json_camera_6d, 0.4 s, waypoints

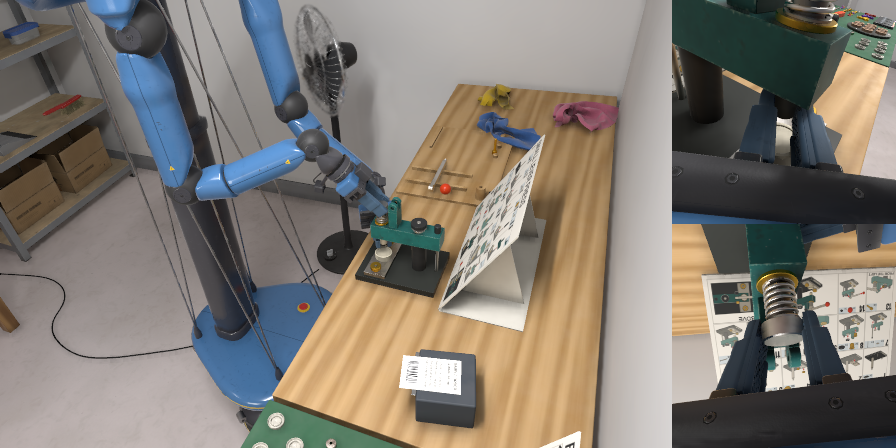R 110 -45 1252, 73 60 34, 16 -63 76, 33. L 121 43 1327, 10 70 -71, -99 14 -1, 18. Base. Camera 1717, -10 -78 -61
{"right": {"position": [0.110, -0.045, 1.252], "rotation": [-0.667, 0.498, 0.554, 0.163, -0.628, 0.761], "gripper": 0.033}, "left": {"position": [0.121, 0.043, 1.327], "rotation": [-0.094, -0.703, -0.705, -0.990, 0.137, -0.005], "gripper": 0.018}, "base": [0.000, 0.000, 0.000]}

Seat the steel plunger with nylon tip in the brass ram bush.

{"right": {"position": [0.109, -0.042, 1.255], "rotation": [-0.675, 0.492, 0.550, 0.163, -0.628, 0.761], "gripper": 0.043}, "left": {"position": [0.121, 0.042, 1.327], "rotation": [-0.080, -0.702, -0.707, -0.992, 0.127, -0.015], "gripper": 0.033}, "base": [0.000, 0.000, 0.001]}
